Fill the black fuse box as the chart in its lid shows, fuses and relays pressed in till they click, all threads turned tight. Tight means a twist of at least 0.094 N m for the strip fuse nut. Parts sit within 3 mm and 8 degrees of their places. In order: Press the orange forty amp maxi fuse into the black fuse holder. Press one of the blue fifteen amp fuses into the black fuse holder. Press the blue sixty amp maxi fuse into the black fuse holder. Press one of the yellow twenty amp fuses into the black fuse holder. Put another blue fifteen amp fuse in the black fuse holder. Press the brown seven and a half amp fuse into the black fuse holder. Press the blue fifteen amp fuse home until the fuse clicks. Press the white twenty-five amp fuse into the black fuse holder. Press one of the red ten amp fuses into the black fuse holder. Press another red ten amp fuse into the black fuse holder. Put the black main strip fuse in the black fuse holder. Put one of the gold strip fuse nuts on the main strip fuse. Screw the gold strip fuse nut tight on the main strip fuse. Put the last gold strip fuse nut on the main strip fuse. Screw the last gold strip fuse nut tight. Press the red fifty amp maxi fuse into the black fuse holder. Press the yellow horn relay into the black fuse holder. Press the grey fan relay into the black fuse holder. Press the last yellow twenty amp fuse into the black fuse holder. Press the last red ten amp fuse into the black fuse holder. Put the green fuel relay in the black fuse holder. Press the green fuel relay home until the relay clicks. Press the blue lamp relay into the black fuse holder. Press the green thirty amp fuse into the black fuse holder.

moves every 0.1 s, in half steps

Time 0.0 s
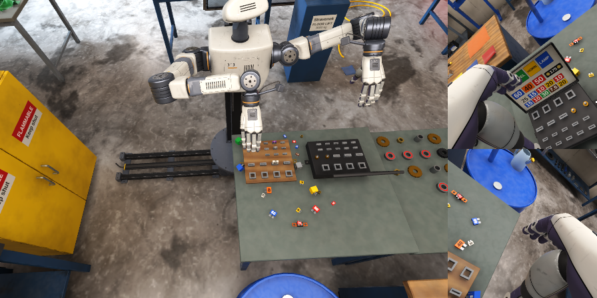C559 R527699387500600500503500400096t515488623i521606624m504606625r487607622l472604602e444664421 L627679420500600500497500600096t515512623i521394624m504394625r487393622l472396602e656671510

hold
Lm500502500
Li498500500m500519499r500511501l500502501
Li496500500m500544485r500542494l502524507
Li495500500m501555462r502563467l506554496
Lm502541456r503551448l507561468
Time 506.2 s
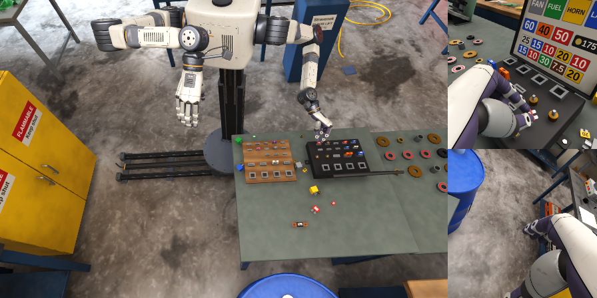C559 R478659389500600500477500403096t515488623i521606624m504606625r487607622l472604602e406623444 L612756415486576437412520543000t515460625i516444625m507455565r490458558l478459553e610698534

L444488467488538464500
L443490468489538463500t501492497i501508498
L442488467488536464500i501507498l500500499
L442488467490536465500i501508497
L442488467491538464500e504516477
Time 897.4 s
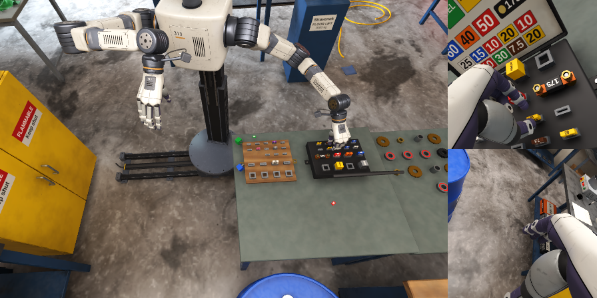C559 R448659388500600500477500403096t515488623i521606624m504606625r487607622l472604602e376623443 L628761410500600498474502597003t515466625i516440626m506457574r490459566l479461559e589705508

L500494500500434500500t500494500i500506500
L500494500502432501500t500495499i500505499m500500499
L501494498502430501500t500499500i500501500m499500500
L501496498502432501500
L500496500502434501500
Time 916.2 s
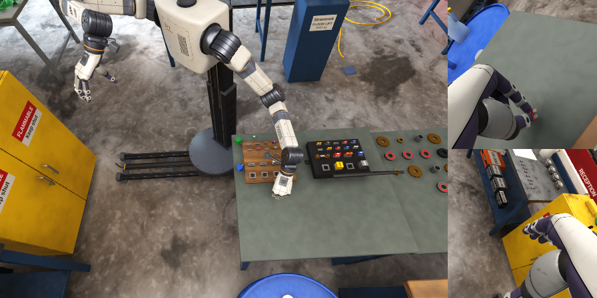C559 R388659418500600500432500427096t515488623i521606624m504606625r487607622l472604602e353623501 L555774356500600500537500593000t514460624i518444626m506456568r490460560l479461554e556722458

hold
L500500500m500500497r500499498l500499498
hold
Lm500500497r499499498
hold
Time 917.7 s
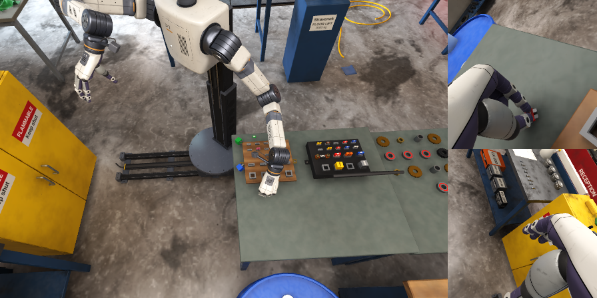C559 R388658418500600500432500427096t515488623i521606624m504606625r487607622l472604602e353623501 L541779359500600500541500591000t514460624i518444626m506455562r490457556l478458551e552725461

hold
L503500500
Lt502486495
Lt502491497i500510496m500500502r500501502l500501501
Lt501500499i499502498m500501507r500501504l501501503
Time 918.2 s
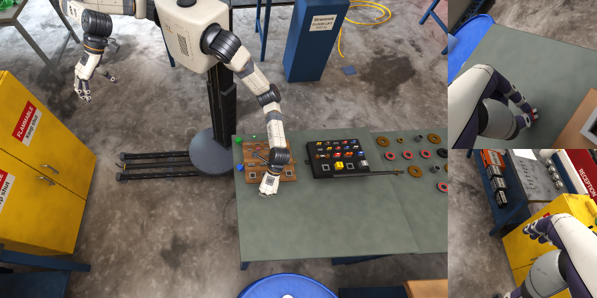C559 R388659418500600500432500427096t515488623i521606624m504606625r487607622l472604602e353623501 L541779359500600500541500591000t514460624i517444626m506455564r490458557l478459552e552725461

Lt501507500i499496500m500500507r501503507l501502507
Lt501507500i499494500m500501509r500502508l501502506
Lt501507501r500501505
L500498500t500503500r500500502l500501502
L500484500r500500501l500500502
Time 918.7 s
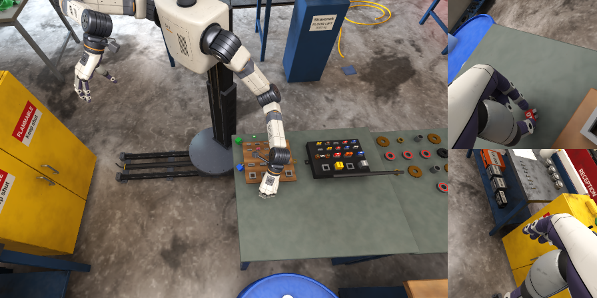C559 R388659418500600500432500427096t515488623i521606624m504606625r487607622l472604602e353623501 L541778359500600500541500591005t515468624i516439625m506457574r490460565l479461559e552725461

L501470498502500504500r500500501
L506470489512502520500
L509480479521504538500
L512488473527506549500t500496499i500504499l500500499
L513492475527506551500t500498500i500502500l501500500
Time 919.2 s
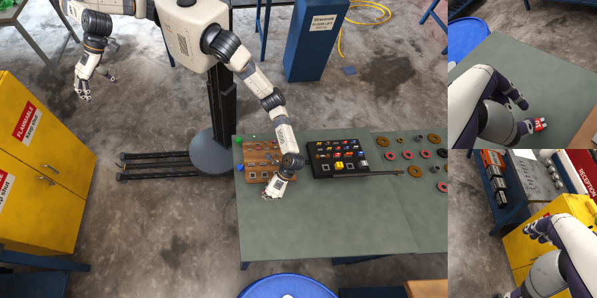C559 R388658418500600500432500427096t515488623i521606624m504606625r487607622l472604602e353623501 L542772356472595516545498589002t515466624i516441625m506457574r490460566l478461559e556721451

L512490473526506550500t500496499i500503499l501500499
L511492478523504548500t501492498i501507498m500500497r500500497l500500498
L508502484517502535500t500501500i500501500m500500501r500500501l500501500
L505512491512502523500t500497499i500503499m500500499r500500499l500500499
L501510496507502511500t499506502i499495502m500500502r500500502l500500501
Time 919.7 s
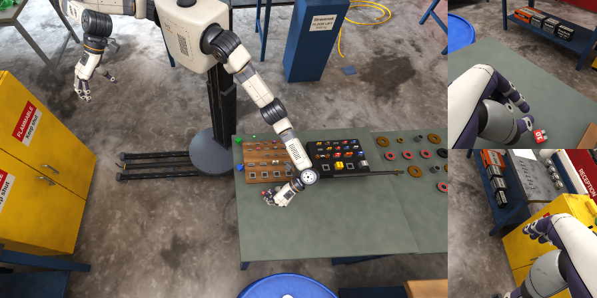C559 R388659418500600500432500427096t515488623i521606624m504606625r487607622l472604602e353623501 L543772352444577530548500588000t515462623i516445624m506457573r490460565l479461558e553715429

L501504498t500499500i500501500m500499500r500499500
Lt501493498i501506498m500500497r500499498l500499498
Lt500502501i500498501m500500501r500500501l500500501
L500502503
L500508513m500500502r500500502l500500501
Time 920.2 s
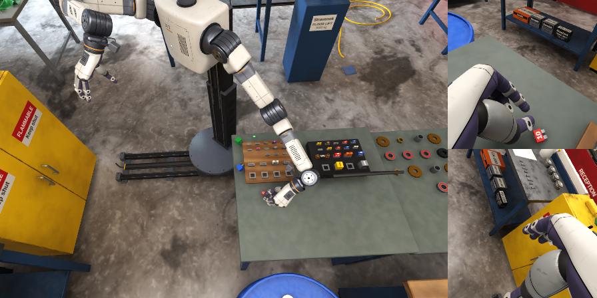C559 R388658418500600500432500427096t515488623i521606624m504606625r487607622l472604602e353623501 L543772352444577531548500588001t515465624i516442626m506457574r490460566l478461560e553714428

L499516523500498500500l501500500
L500526531
L500530531498498499500
L499530520
L499524507
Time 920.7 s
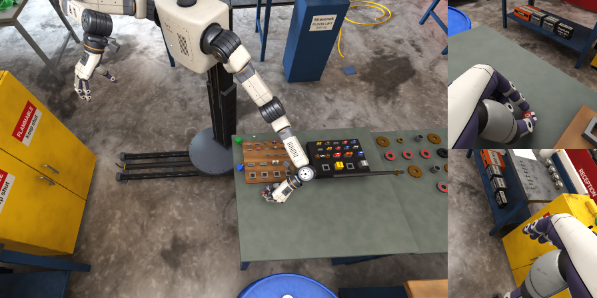C559 R388658418500600500432500427096t515488623i521606624m504606625r487607622l472604602e353623501 L543779359443577530547500588002t515466625i516441626m506456574r490459566l479461559e552718434

L500514500
hold
hold
Lt500499500i500506500
hold
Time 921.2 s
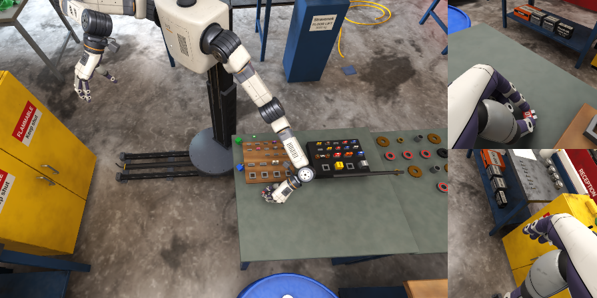C559 R388658418500600500432500427096t515488623i521606624m504606625r487607622l472604602e353623501 L543780359443577530547501588001t515466625i516443626m506456574r490459566l479461559e552718433

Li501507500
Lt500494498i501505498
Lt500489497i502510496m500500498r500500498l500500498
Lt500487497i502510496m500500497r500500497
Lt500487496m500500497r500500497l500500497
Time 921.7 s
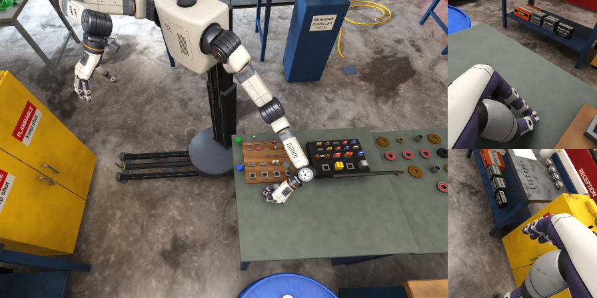C559 R388659418500600500432500427096t515488623i521606624m504606625r487607622l472604602e353623501 L543780358444577530547500588000t517464625i518451625m506456572r490460564l479461558e552718433

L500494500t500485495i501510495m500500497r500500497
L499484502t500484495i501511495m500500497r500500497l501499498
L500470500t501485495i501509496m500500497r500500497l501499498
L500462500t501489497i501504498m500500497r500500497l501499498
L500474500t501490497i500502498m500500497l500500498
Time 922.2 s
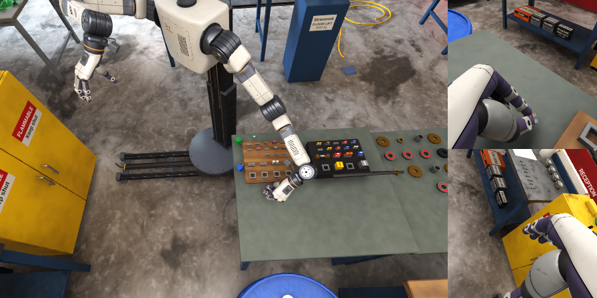C559 R388658418500600500432500427096t515488623i521606624m504606625r487607622l472604602e353623501 L543773359444577530547500588000t514464625i517449625m506456567r490460560l479460554e553718436

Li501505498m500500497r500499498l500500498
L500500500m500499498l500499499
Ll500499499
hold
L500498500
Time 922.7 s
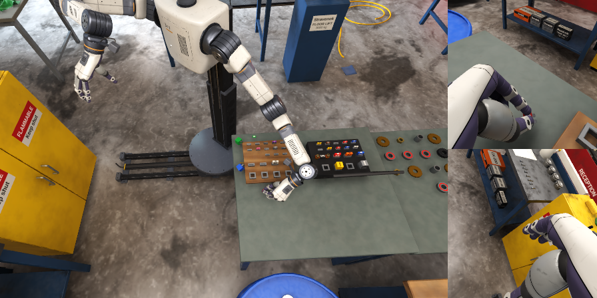C559 R388659417500600500432500427096t515488623i521606624m504606625r487607622l472604602e353623501 L543773359444577530547500588000t514463624i517448626m506455565r490459558l479459552e554718437

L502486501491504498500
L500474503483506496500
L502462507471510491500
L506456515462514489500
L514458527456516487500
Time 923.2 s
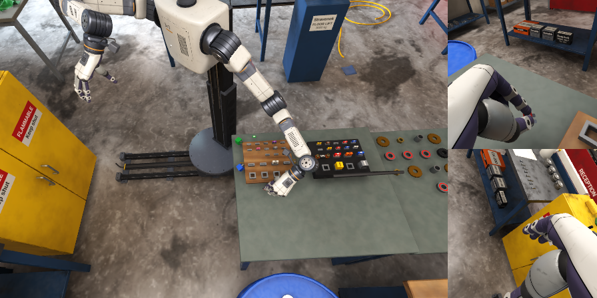C559 R388659417500600500432500427096t515488623i521606624m504606625r487607622l472604602e353623501 L544765360452586515555517582000t514463624i517448626m506455565r490459558l479459552e555720445

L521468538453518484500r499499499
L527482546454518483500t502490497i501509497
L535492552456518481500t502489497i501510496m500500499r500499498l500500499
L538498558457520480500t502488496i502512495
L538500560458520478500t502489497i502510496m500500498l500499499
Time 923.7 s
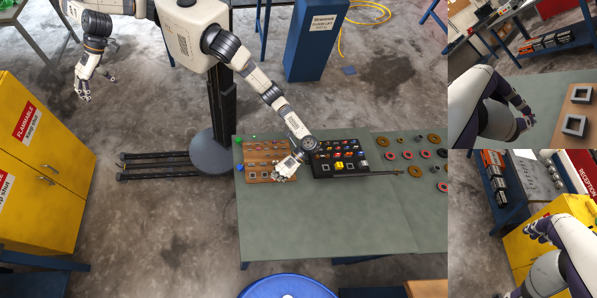C559 R388659418500600500432500427096t515488623i521606624m504606625r487607622l472604602e353623501 L553761373469594484573535559000t514463625i517448625m506455564r490458557l478459551e555723464

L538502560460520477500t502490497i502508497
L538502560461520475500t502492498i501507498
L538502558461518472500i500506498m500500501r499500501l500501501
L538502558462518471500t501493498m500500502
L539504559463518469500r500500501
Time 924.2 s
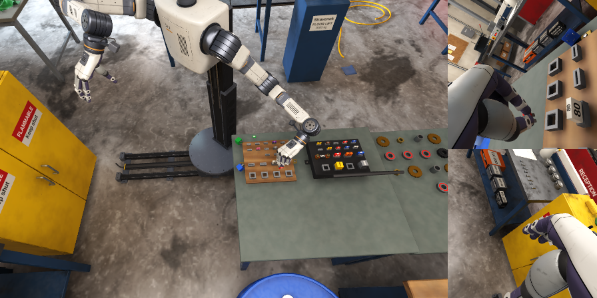C559 R388659418500600500432500427096t515488623i521606624m504606625r487607622l472604602e353623501 L564761388487588454589530533000t514463625i516448626m506455564r490458557l478459552e552723481

L539504559463518469500
L538504558464518468500
L533508554466516466500
L525524539467514465500
L514540524470512467500
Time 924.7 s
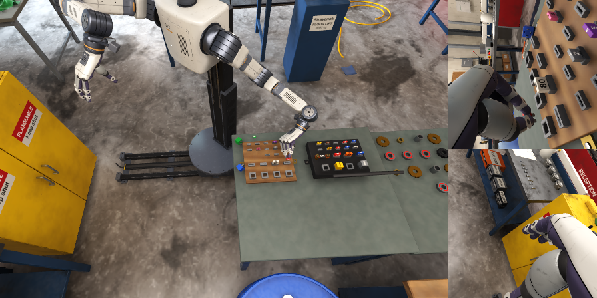C559 R388658418500600500432500427096t515488623i521606624m504606625r487607622l472604602e353623501 L573764400504570429599507513000t514463625i516447626m506455565r490458558l478459552e545723494

L505544509480508478500
L502538501489504488500
L500524500497502495500
hold
L500500500
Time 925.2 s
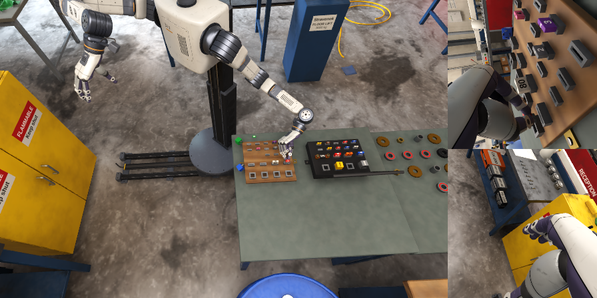C559 R388659418500600500432500427096t515488623i521606624m504606625r487607622l472604602e353623501 L573771401508564424600500510000t514463625i516447626m506455565r490458558l478459552e541725495

hold
hold
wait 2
L501500498
hold
hold
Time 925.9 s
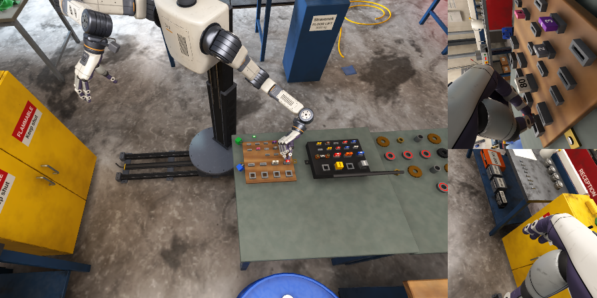C559 R388658418500600500432500427096t515488623i521606624m504606625r487607622l472604602e353623501 L573771401508565424600500510000t514463625i516447626m506455565r490458558l478459552e541725495

hold
L497504500499500502500
L496510502
L497512503499500502500
L499510502
L500506500
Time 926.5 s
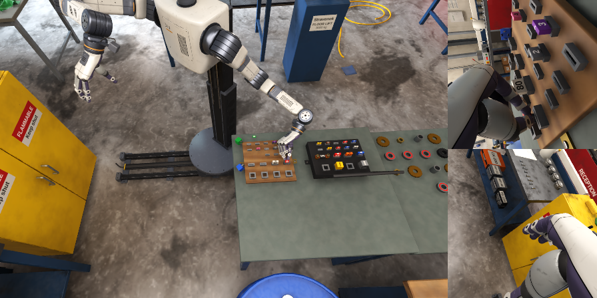C559 R388659418500600500432500427096t515488623i521606624m504606625r487607622l472604602e353623501 L573773401507564423600501510000t514463625i516447626m506455565r490458558l478459552e540726495

hold
hold
hold
L500488500
L500480500
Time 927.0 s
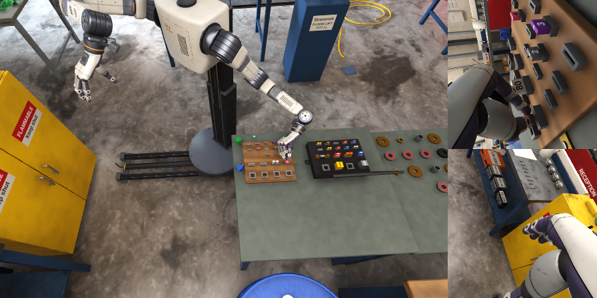C559 R388659418500600500432500427096t515488623i521606624m504606625r487607622l472604602e353623501 L573772401507564423600501510000t514463625i516447626m506455565r490458558l478459552e540726495

L500484500
hold
hold
hold
L502510501501500506500
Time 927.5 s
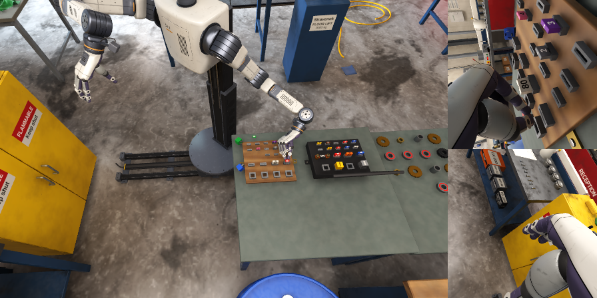C559 R388659418500600500432500427096t515488623i521606624m504606625r487607622l472604602e353623501 L573770401507564423600501510000t514463625i516447626m506455565r490458558l478459552e541725495

L502518501501500508500
L500518500
L500516500500500503500
L500510500
L499504502
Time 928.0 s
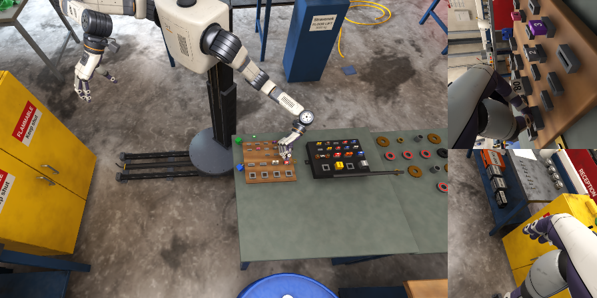C559 R388659418500600500432500427096t515488623i521606624m504606625r487607622l472604602e353623501 L573774401504564423599505510000t515461624i517449625m506455565r490458558l478459552e541726493

Lt501493498i501507498
Lt501492497i501508497
Lt502491497i502510496m500500499r500500499
Lt501492497i501508497l501499499
Lt501490497i501509497m500500498r500499499
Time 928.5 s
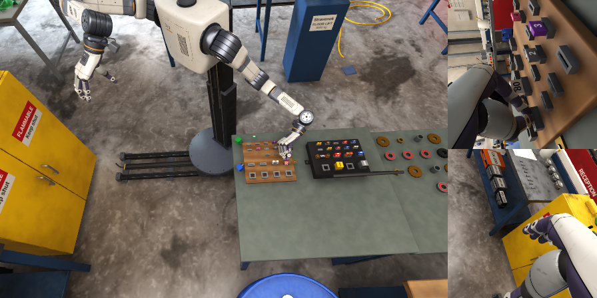C559 R388659418500600500432500427096t515488623i521606624m504606625r487607622l472604602e353623501 L573774401504564424599505510000t515460624i517450625m506455564r490458557l478459552e541726493

Lt502489496i502511496l500499499
Lt502488496i502512495
Lt502486495i502514494r499500499
hold
Lt501494499i501505499m500499498r500499498l500500499
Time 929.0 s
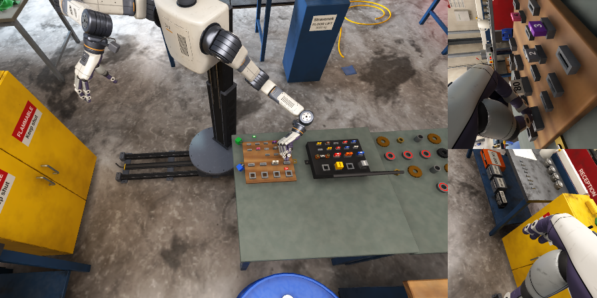C559 R388659418500600500432500427096t515488623i521606624m504606625r487607622l472604602e353623501 L573774401504564424599505510000t514460624i517451625m506455563r490457556l478458551e541726493

Lt501497499i501502499m500500501r500500501l501501501
L500502500m500501503r500501502l501501502
L500506500m500501505r500502504l501501503
Lt501498499i500502499l501501502
Lt500502500i499497501m500500505r500502503l501502503
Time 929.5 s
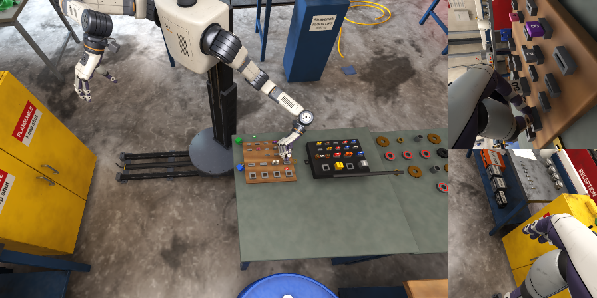C559 R388658418500600500432500427096t515488623i521606624m504606625r487607622l472604602e353623501 L573775401504564424599505510000t514461624i517449625m506456567r490459559l479460553e541726493

L501502498t500507500i498491501m500500506r500503504l501502503
Lt501508500i499489500m500500506r500501506l500501506
Lt501506500i499488500m500500505r500499504l500499504
Li499490500m500500502r500499503l500500503
hold
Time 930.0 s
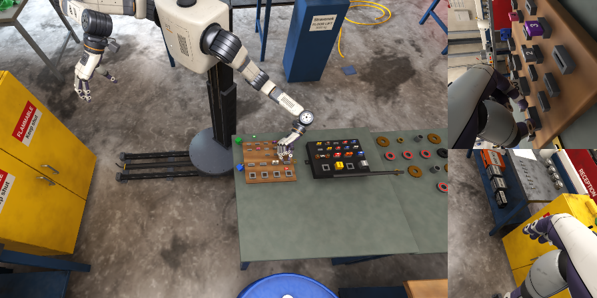C559 R388658418500600500432500427096t515488623i521606624m504606625r487607622l472604602e353623501 L573775401504564424599505510007t515468624i516436625m506456574r490460566l479461559e541726493

L500500500t500499500i499500500
Lt500499501
Li500502501
Li500502500
Lt500499500
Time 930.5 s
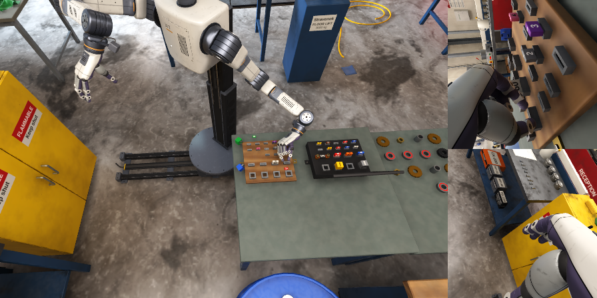C559 R388658418500600500432500427096t515488623i521606624m504606625r487607622l472604602e353623501 L573775401504564424599505510006t515468625i515438626m506456574r490460566l479461560e541726493

L500492497502500501500i500501500
L500474497503498503500
L501466498507490511500
L503474497515478526500
L504482493525466536500t500502500i500498500
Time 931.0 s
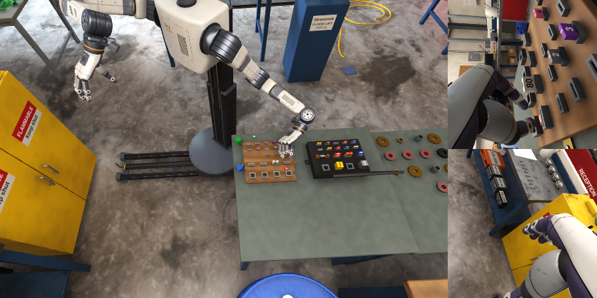C559 R388658418500600500432500427096t515488623i521606624m504606625r487607622l472604602e353623501 L573769401504571430596517522005t515467625i515438626m506456574r490460566l479461560e541725494

L505486491528460539500
L505490491527456536500i500499500
L505490491529454534500
L504488493528452531500
L504488493528452529500
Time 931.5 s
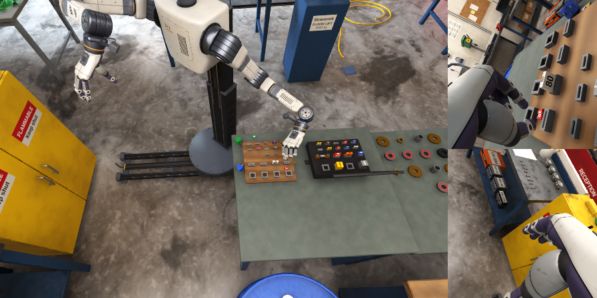C559 R388659418500600500432500427096t515488623i521606624m504606625r487607622l472604602e353623501 L575767399503588452569533564007t515469625i515437626m506456574r490460566l479461560e540726496

L503490490529450527500e488502508
L503490490529448524500e488502505
L503490490530446520500e489502507
L505490491530446517500e493502505
L505490491528446513500e494506498
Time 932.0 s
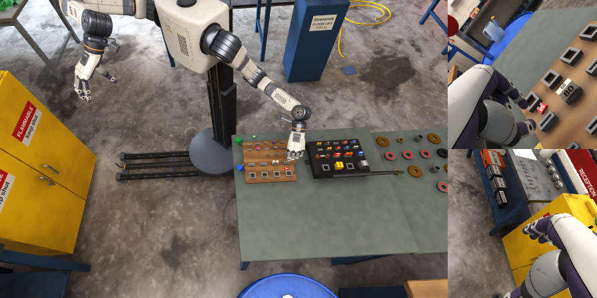C559 R388659418500600500432500427096t515488623i521606624m504606625r487607622l472604602e353623501 L576765398501598478524521595007t515469625i515437626m506456574r490460566l479461560e538726497

L503490490528446510500e492510488
L502496491524452509500
L502506494516466506500
L503510497512480502500
hold
